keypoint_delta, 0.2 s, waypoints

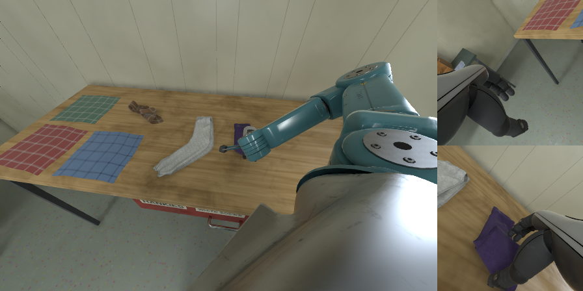R 112 473 422, 5 97 22, 23 -23 95, 76, tips 15 1 124, 21 93 125, 4 92 125. L -572 364 -43, 1 100 0, 89 -1 -46, 50, tips 15 -14 124, 21 -79 125, 4 -79 125. Base. Head -45 48. Camera 1316, 0 74 67, 100 0 0

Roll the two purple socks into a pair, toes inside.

R504513511495495486492513475t500505500i500496500m500498500 L501500500495500502503500498t500500500i500500500m500500500 B500500500 E502500
